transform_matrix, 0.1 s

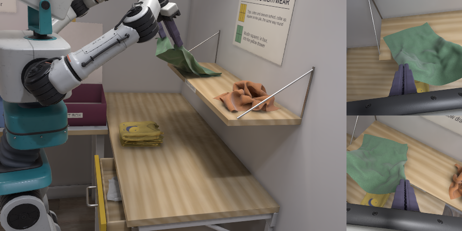R 577 -19 1292, 56 4 -83, 13 -99 3, 2. L 606 185 1291, 51 -4 -86, -13 -99 -3, 2. Base. Camera -83 -1183 1504, 46 81 -36, 88 -46 9
right matrix: 0.822 0.127 0.555 0.577 0.124 -0.991 0.044 -0.019 0.556 0.032 -0.831 1.292; gripper: 0.002
left matrix: 0.851 -0.135 0.507 0.606 -0.130 -0.990 -0.044 0.185 0.508 -0.029 -0.861 1.291; gripper: 0.002
base: 0.000 0.000 0.000

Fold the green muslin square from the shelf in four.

right matrix: 0.840 0.129 0.527 0.549 0.128 -0.991 0.037 -0.038 0.527 0.036 -0.849 1.303; gripper: 0.005
left matrix: 0.870 -0.136 0.474 0.571 -0.135 -0.990 -0.037 0.176 0.474 -0.032 -0.880 1.302; gripper: 0.003
